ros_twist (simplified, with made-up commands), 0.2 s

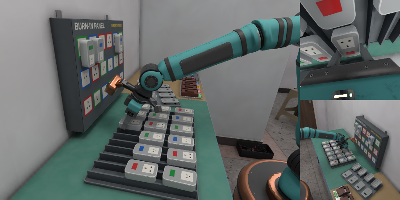R 838 -243 49, 38 -18 -91, 43 90 0, 54. Camera 926 427 437, -25 -89 -39, -97 25 4

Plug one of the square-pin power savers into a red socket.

twist: {linear: {x: 0.001, y: 0.000, z: 0.008}, angular: {x: 0.00, y: 0.00, z: 0.00}}
gripper: {position: 0.047}
